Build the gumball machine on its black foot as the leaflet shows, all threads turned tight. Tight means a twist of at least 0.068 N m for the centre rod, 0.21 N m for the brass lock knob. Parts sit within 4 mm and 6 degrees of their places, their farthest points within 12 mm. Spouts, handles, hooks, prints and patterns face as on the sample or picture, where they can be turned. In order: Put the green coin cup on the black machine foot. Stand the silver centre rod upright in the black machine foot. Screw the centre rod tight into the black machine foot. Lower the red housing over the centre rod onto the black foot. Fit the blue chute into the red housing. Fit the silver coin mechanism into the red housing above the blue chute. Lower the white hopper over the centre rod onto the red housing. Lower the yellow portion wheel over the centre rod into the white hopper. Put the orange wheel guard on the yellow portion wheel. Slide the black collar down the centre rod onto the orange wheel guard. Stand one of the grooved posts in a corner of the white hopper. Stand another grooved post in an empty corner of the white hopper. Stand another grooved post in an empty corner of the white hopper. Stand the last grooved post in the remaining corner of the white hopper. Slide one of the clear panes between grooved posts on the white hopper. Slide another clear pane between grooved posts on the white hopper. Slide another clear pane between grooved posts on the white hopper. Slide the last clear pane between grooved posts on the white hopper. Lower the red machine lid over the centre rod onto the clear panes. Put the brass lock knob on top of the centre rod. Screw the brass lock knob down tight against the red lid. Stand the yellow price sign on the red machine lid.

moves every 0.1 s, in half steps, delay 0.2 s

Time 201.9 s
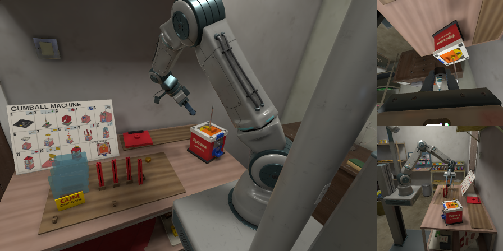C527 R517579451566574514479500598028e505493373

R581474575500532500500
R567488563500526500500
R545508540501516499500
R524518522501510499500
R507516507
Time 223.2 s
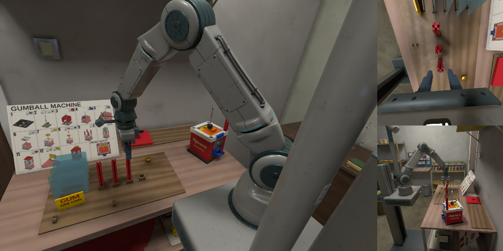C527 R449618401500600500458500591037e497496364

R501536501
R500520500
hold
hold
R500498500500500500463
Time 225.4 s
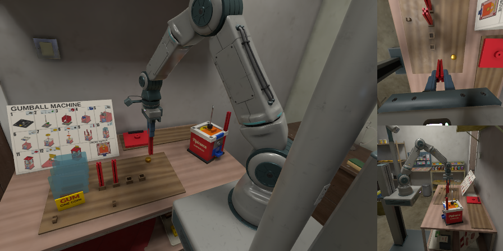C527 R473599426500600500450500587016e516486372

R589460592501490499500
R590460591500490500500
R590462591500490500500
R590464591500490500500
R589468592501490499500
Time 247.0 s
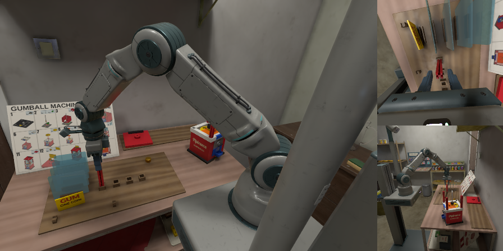C527 R424624391501600501464500593037e484509359

hold
R500498500500500500463
hold
hold
R500500500
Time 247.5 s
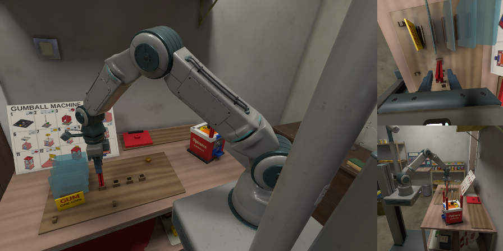C527 R424626390501600500464500593016e483510360

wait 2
R500480500
R501458501
R507436504
R518430513500498503500
R545432538500496500500
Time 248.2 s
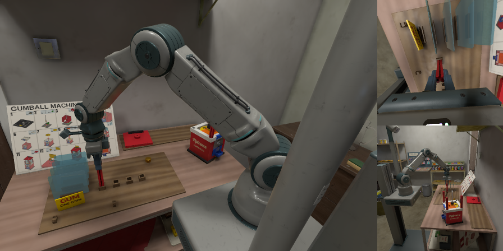C527 R424621391501600500464500593016e486507359

R570440563500492500500
R589452581500488500500
R600462587500486500500
R603466590500488500500
R603468590500488500500
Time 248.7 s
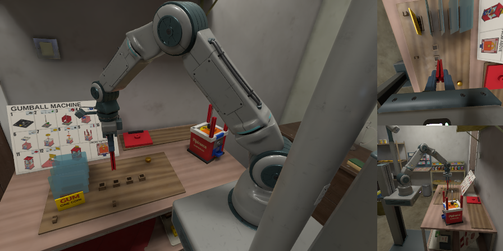C527 R439606404500600501458499591016e500494365

R603468590501488499500
R603468590501486499500
R602466591500486500500
R604466591499488499500
R604468591499488499500
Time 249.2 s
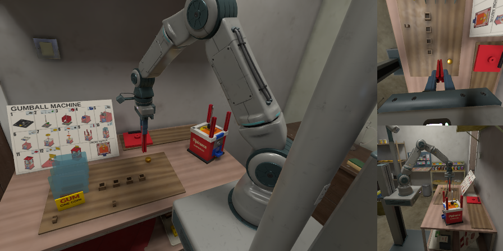C527 R466598427500600501448499585016e515487374

R603468590501486499500
R603468590501486499500
R603466590500488500500
R602468591500488500500
R600472589500488500500
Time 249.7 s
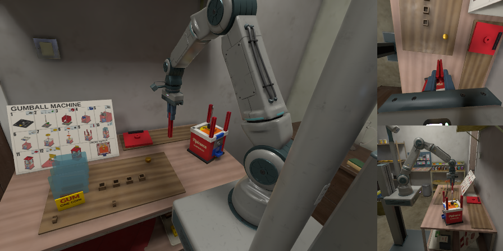C527 R492589450500600500438500578016e526485383

R592482581501488499500
R579494568501490499500
R552510545500492500500
R526522525
R508518509
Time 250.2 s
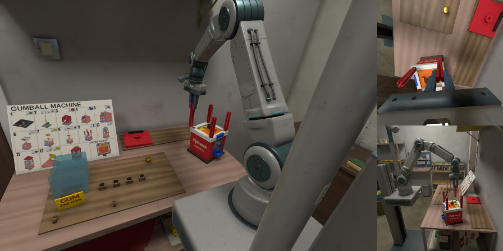C527 R515585470500600500431500572016e533489393

hold
hold
hold
R500500500
hold
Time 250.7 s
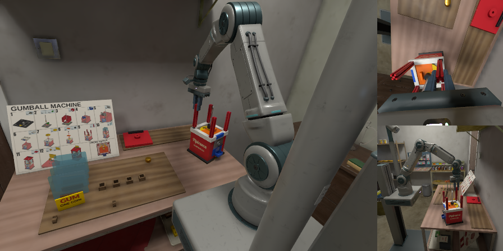C527 R517588472500600500430500571016e533490394

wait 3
R499502501
R497504503
R496506504
R497506503
R499508501
R500510500
R500510500
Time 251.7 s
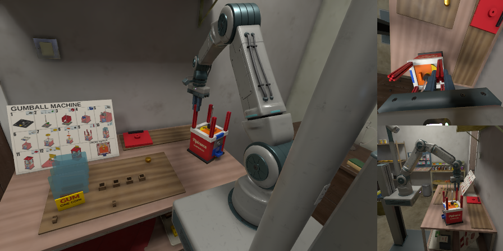C527 R517589472500600500430500571016e533491395

R500510500
R500510500
R500512500
R501512499
R500510500
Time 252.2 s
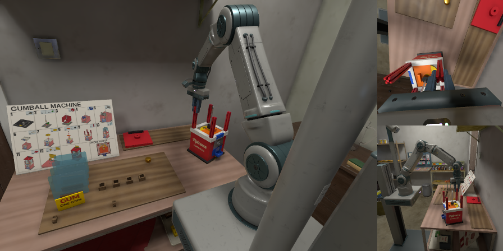C527 R517592472500600500430500571016e532492396

R500510500
R500510500
R500510500
R500512500
R500500500
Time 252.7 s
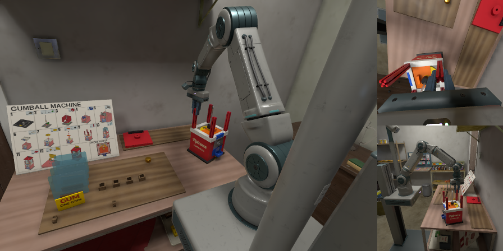C527 R517594472500600500430500571016e532492397

hold
hold
hold
hold
hold
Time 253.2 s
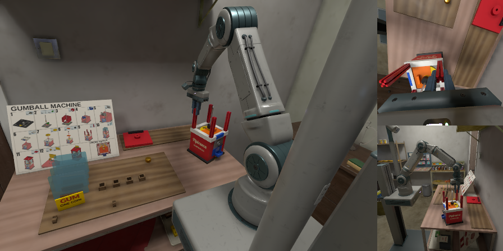C527 R517594472500600500430500571016e532492397

R500500500500500500521
hold
hold
hold
hold
hold
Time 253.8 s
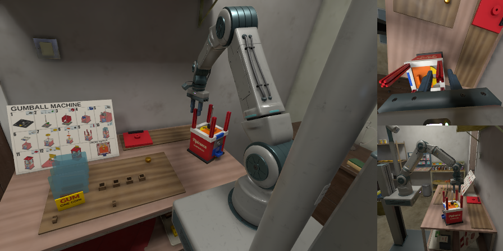C527 R517594472500600500430500571037e532492397

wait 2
R500496500
R500480500
R499460499
R497442494
R490436490
R468450475501502501500
R441472457500504500500
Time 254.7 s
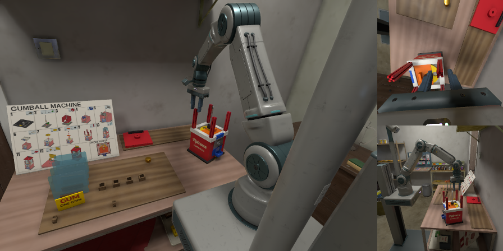C527 R516585472500600500430500571037e533489393

R412498435500506500500
R397514425500508500500
R390524417500508500500
R390526417500508500500
R390526417500508500500
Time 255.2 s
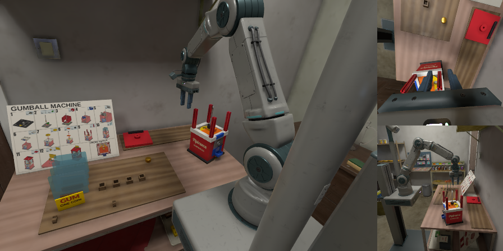C527 R497582458500600501433499575037e527486383

R390528417500508500500
R390528417500508500500
R390528417500508500488
R390526417499508501500
R391526419499508501500
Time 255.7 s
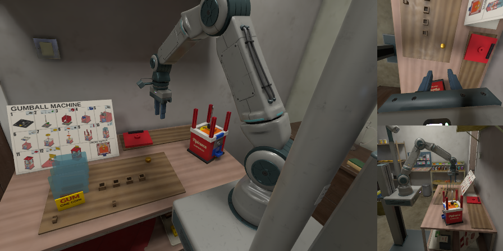C527 R469589437501600501439499579037e515488375

R393526417500508500500
R393526417500508500500
R390526417500508500500
R391526419499508501500
R390528417499506501500
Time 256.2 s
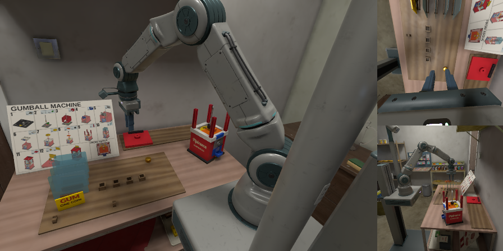C527 R441596416501600501445500583025e500495368

R391526416500506500500
R390528417500508500500
R393530420501508501500
R404536426501506501500
R419540436499506501500
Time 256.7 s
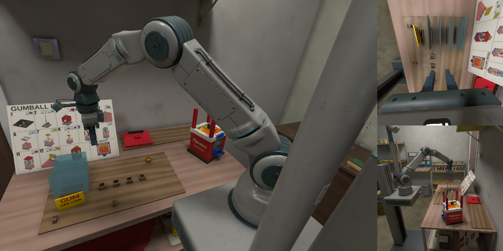C527 R412603395501600501451500587025e483510360

R447540459499504501500
R472536483
R492522494
R497508497
hold
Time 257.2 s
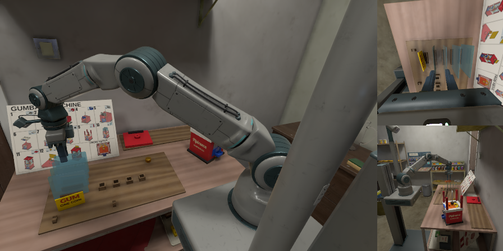C527 R397613383501600501454499589025e475523357

hold
hold
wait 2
R509514489500504500500
R515530478500506500500
R517550472500506500500
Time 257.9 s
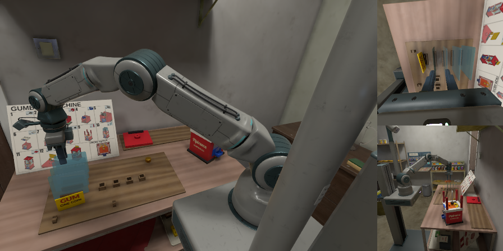C527 R397613383500600501454499589025e475523356

R515560478500504500500
R509560489
R503546497500502500500
R500526500
hold
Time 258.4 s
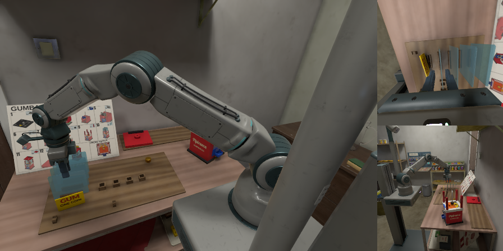C527 R400626378501600501457499590025e473526354

hold
R501500499500500500475
hold
hold
hold
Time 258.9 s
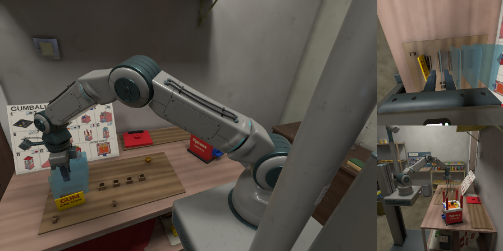C527 R400628378501600501458499591002e473526354

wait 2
R501482501
R501460501
R504436504500498500500
R515426510500494500500
R539420529500486500500
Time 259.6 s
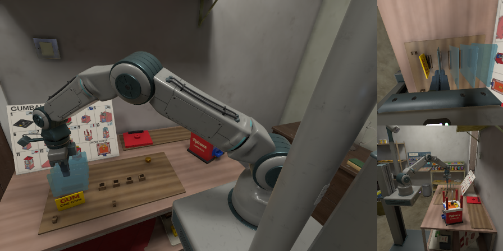C527 R400622378501600501457499590001e475522353

R566420548500476500500
R585426562500470500500
R594434565500466500500
R596440568500464500500
R598440570499464499500
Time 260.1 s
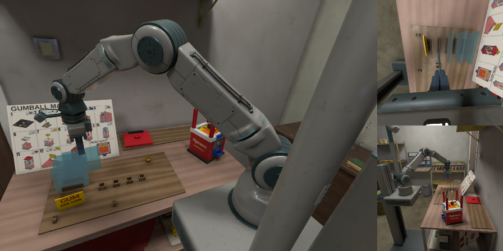C527 R417603390500600501439499580001e489503358

R599440571499464499500
R598442570500464500500
R598442570501464499500
R598440570501464499500
R596440571499464499500
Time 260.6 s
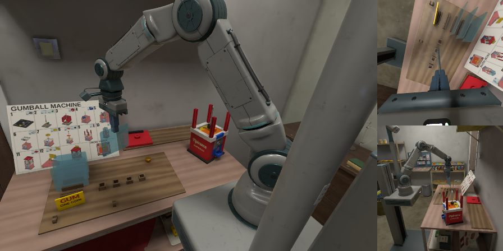C527 R442587408500600501417499556001e508488365

R598440570499464499500
R598440570501464499500
R596440568501464499500
R598442570500464500500
R596442571499464499500
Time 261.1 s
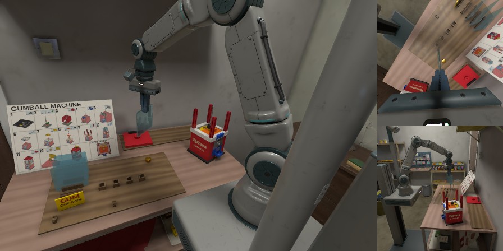C527 R467572425500600501404500527001e526480368

R599442571499464499500
R599446571501464499500
R602450571501462499500
R602456571500462500500
R602460574500462500500
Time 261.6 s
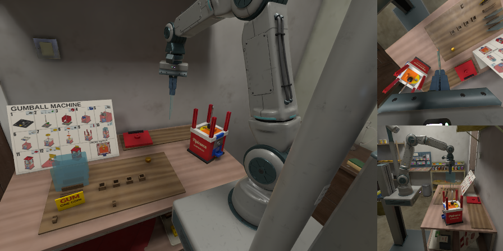C527 R492558443500600500400500495001e537477371

R605466577501462499500
R606474575501460499500
R608482577500460500500
R608490577500460500500
R607496580501460499500
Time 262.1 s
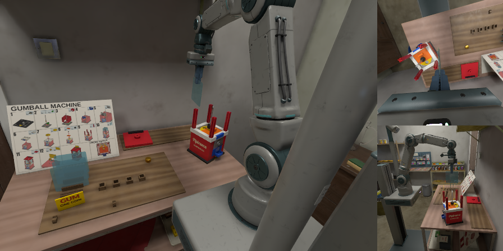C527 R519550462500600500408500461001e543479379

R605506577501460499500
R599518571500462500500
R580538557500470500500
R557554539501478499500
R529552522501488499500
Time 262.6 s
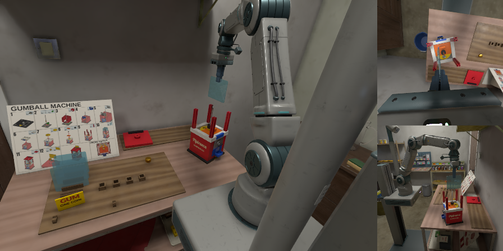C527 R545553481500600499425499434001e550486393

R511542509
R503522503
hold
R500500500
hold
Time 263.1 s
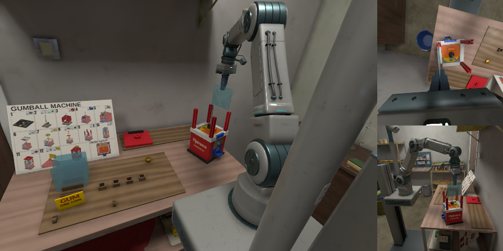C527 R549562484500600500429500430001e551488397

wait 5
R501500499
R500502497
R501506496
R500508497
R501508499
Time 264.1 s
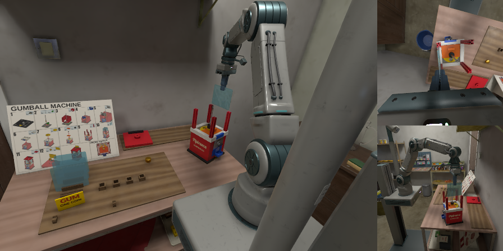C527 R549562483500600500429500430001e551488397

R500508500
R500510500
R500510500
R500506500
R500502500
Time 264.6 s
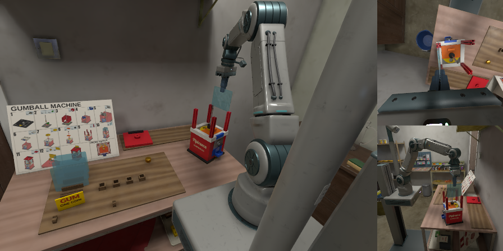C527 R549565483500600500429500430001e551488397

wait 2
R500508500
R500520500
R500536500
R500546500
R500556500
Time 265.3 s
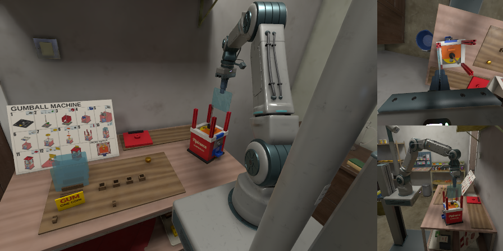C527 R549568483500600500429500430001e551488398

R500562500
R501566501
R503564500
R501554499
R500544500
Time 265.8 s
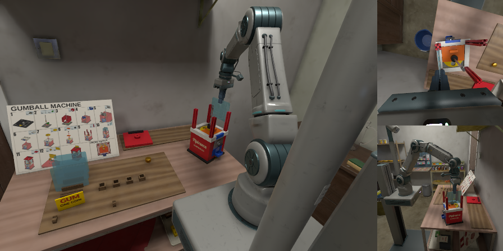C527 R549583483500600500429500430001e550492402

R500530500
R500520500
hold
hold
hold
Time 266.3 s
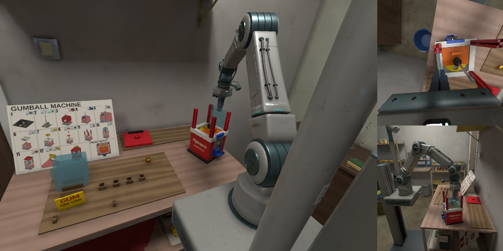C527 R549592483500600500429500430001e550493404

hold
R500502500500500500523
hold
hold
hold
hold
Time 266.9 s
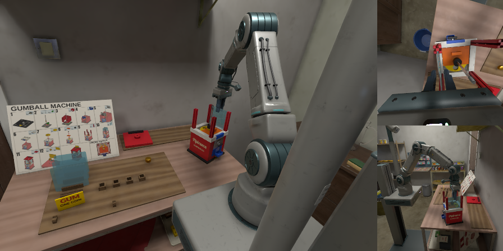C527 R549592483500600500429500430024e550494404

hold
hold
R500482500
R499460499
R493434496500502500500
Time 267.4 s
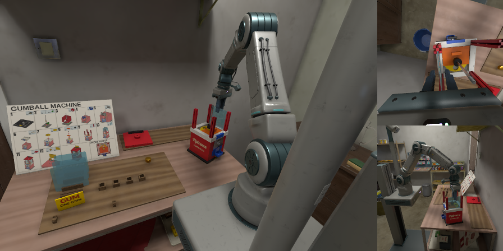C527 R549591483500600500429500430024e550493404

R482422490500506500500
R458426477500514500500
R433440462500522500500
R406464446500530500500
R391484439500536500500
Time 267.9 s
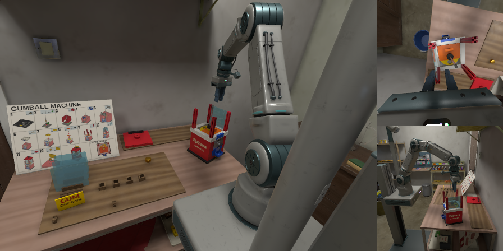C527 R541574479500600500422500437024e548487395

R385496436500540500500
R385500436499540501500
R385506433499540501500
R385512433500540500500
R384516434500538500500
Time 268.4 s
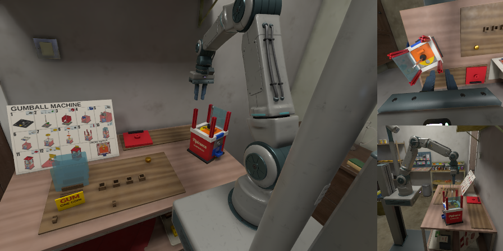C527 R513572462500600500406500466024e538482384

R387520434499538501500
R388524436499540501500
R389526434500540500500
R388530433500538500500
R388532433500538500500
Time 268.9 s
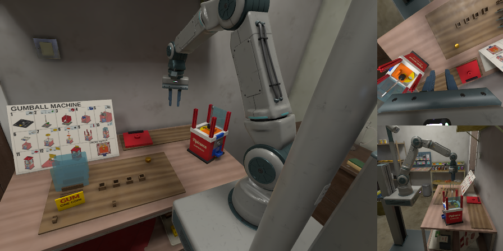C527 R484578446501600501400501500024e527483378

R388534436499538501500
R391534436500538503500
R391536436500538503500
R389534434500538500500
R389536434500538500500
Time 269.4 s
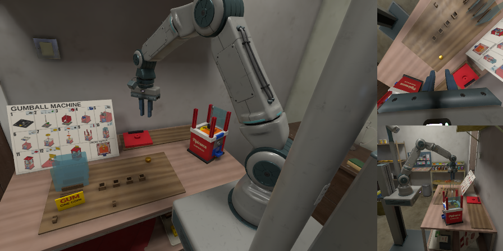C527 R455586429500600501406500533024e512489374

R389536434500538500500
R391534436499538501500
R391534436499538501500
R391536436501538501500
R391536433501538501500
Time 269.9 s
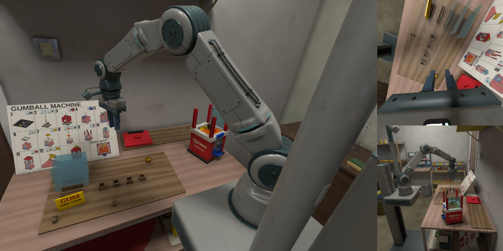C527 R427595413501600500422501563024e493501368

R389536434500538503500
R394538439499536501500
R405544445500532500500
R423548452500528500500
R451544469500518503500
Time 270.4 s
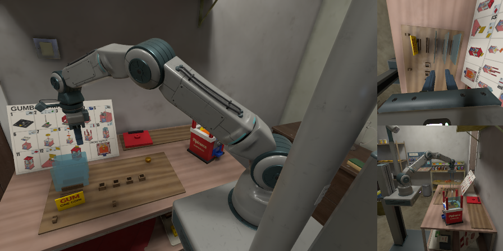C527 R399605396501600500446500584024e476522362

R476534487500510503500
R492518497
R497506500500500500500
hold
hold
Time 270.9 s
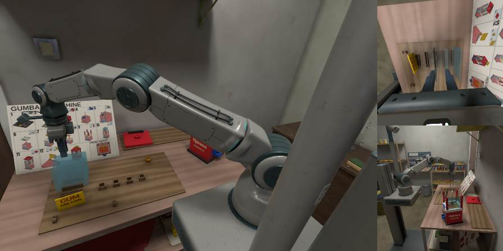C527 R392613392500600500454500589024e471532361

hold
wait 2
R509514489500502500500
R515532478500506500500
R517552472500506500500
R513562479500504500500
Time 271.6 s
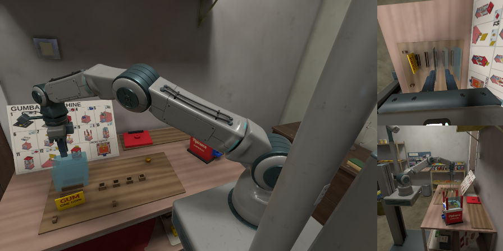C527 R393615391501600500455500589024e472531359

R509560489
R503548497
R501528499
hold
hold
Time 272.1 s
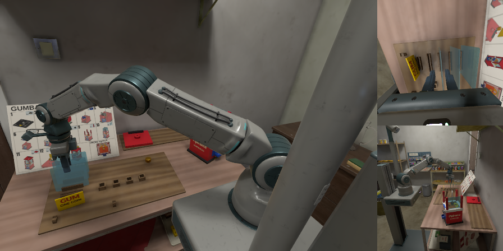C527 R395628387501600500457500590024e470534357

R501498501500500500476
hold
hold
hold
hold
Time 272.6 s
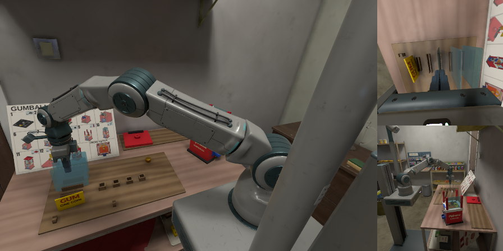C527 R395629387501600500457500590001e470534357

hold
R500480500
R501458499
R507434502
R520424509
R548418523500498500500
R579422538500496500500
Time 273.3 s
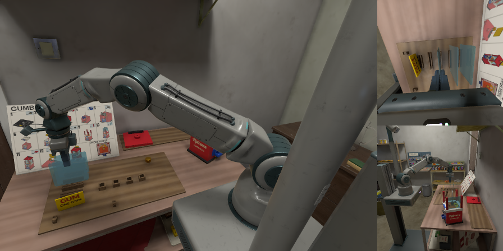C527 R397617388500600500457500590001e473527357

R601426547500494500500e562400501
R609434553500492500500
R612440553500492500500
R614440554500494500500
R614440554500494497500
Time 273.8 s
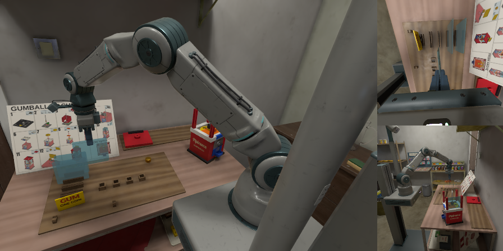C527 R421599399500600501452499588001e489502358

R614440554500494497500
R612440553499492499500
R614438554500492500500
R612438556501494499500
R611440554500494497500
